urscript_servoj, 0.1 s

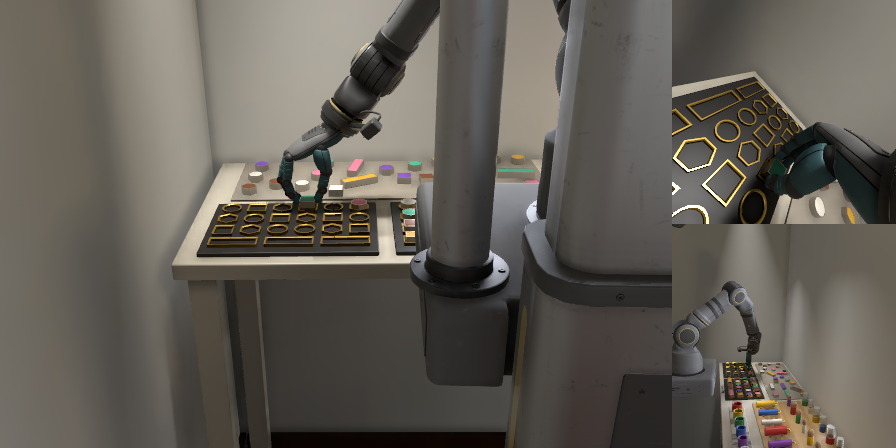R joints -14 43 28 109 48 18 -105, 347 345 30, 0 0 -100, -4 100 0, 19, tips 12 24 105, 18 56 105, 3 56 105. Torso joints 501. Base. Camera -618 224 430, 91 7 -42, 7 -100 -2
servoj([-0.2440, 0.7548, 0.4836, 1.8941, 0.8359, 0.3108, -1.8282])
rq_move(194)
set_thumb([0.012, 0.024, 0.105])
set_index([0.018, 0.056, 0.105])
set_middle([0.003, 0.056, 0.105])
set_torso([0.501])
set_base([0.000, 0.000, 0.0000])

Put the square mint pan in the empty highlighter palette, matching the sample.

servoj([-0.2366, 0.7705, 0.4901, 1.8914, 0.8372, 0.3013, -1.8411])
rq_move(188)
set_index([0.018, 0.058, 0.105])
set_middle([0.003, 0.058, 0.105])
set_base([0.000, 0.000, 0.0001])
